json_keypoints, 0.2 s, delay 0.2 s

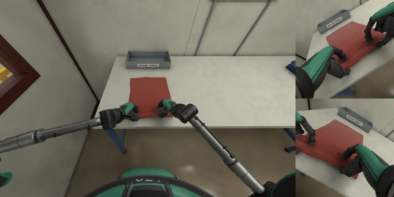R 442 -78 820, 7 26 -96, 99 10 10, 33, tips 15 22 125, 24 71 125, 6 70 125, -10 40 66, -21 39 60. L 419 70 820, 8 -27 -96, -99 11 -11, 32, tips 15 -23 124, 23 -68 125, 7 -72 125, -10 -41 66, -21 -39 59. Base. Head 0 46. Camera 114 0 1340, 64 0 -77, 0 -100 0
{"right": {"points": [434.0, -109.0, 935.5, 416.1, -80.3, 817.3, 468.6, -75.3, 822.5], "thumb": [15.4, 22.3, 124.5], "index": [23.6, 70.6, 125.5], "middle": [6.3, 69.8, 125.0], "ring": [-9.8, 39.8, 66.0], "little": [-20.9, 39.1, 59.9]}, "left": {"points": [409.9, 102.3, 935.7, 393.6, 73.0, 817.6, 444.7, 67.3, 823.3], "thumb": [14.8, -23.1, 124.3], "index": [23.3, -68.1, 125.1], "middle": [6.8, -71.6, 125.1], "ring": [-10.1, -40.7, 65.6], "little": [-21.5, -39.5, 59.3]}, "base": [0.0, 0.0, 0.000], "head": [-0.001, 0.799]}

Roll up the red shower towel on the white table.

{"right": {"points": [446.0, -109.0, 936.8, 428.5, -79.7, 820.1, 467.8, -75.9, 821.8], "thumb": [15.5, 33.0, 122.6], "index": [23.1, 63.4, 124.5], "middle": [6.4, 63.3, 124.1], "ring": [-9.8, 40.0, 65.8], "little": [-20.8, 39.1, 58.9]}, "left": {"points": [423.4, 102.1, 937.3, 405.5, 72.5, 820.6, 446.1, 68.0, 822.7], "thumb": [15.4, -32.7, 122.9], "index": [23.3, -64.2, 124.6], "middle": [5.9, -64.8, 124.1], "ring": [-10.1, -40.7, 64.6], "little": [-21.4, -39.5, 58.4]}}
